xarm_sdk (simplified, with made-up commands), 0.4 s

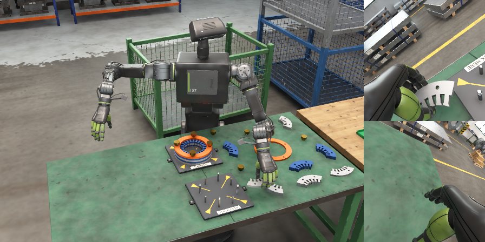R 334 -484 168, 0 1 -100, 99 -17 0, 96, tips 15 -12 123, 21 106 124, 4 106 125, -13 107 122, -28 104 102. L 579 285 97, 5 -7 -100, -93 -36 -2, 42, tips 15 -18 125, 21 -75 125, 4 -75 126, -13 -72 122, -28 -71 109. Base. Camera 1873 45 1217, -84 -7 -53, -8 100 -1
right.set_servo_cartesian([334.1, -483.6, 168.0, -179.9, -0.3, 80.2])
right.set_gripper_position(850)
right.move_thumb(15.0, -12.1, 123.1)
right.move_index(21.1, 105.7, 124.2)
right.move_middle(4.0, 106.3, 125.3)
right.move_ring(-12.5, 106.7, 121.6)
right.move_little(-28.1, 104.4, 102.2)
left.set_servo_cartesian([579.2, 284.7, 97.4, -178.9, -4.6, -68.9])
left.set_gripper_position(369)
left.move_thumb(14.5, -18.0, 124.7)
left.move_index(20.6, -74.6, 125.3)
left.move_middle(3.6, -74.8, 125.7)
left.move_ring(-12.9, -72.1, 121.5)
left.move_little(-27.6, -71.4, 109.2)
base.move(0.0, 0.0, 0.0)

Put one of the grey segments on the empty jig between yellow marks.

right.set_servo_cartesian([333.8, -483.8, 167.9, -180.0, -0.3, 80.2])
right.move_thumb(14.9, -12.0, 123.1)
left.set_servo_cartesian([620.6, 193.1, 107.7, -178.5, -4.3, -69.0])
left.set_gripper_position(240)
left.move_thumb(14.7, -42.1, 119.5)
left.move_index(21.0, -61.5, 123.3)
left.move_middle(4.0, -67.7, 124.0)
left.move_ring(-12.4, -69.6, 120.9)
left.move_little(-27.6, -71.2, 109.2)
base.move(0.1, 0.0, 0.0)
